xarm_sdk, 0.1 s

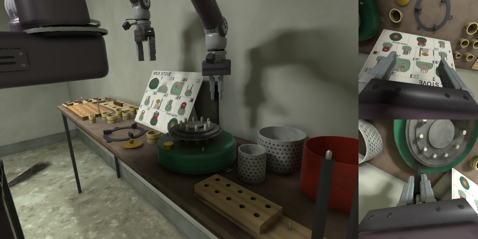R 542 -67 199, 0 0 -100, -69 73 0, 15. L 478 296 338, 0 0 -100, 0 100 0, 94. Base. Camera -36 -625 352, 57 77 -28, 80 -60 -6
right.set_servo_cartesian([542.0, -67.1, 199.0, 179.9, 0.0, -136.6])
right.set_gripper_position(137)
left.set_servo_cartesian([477.6, 296.3, 337.9, -179.8, 0.3, -180.0])
left.set_gripper_position(850)
base.move(0.0, 0.0, 0.0)

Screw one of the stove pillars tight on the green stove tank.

right.set_servo_cartesian([542.5, -67.0, 199.1, 180.0, 0.0, -167.0])
right.set_gripper_position(1)
left.set_servo_cartesian([477.7, 296.3, 337.9, -179.8, 0.2, -180.0])
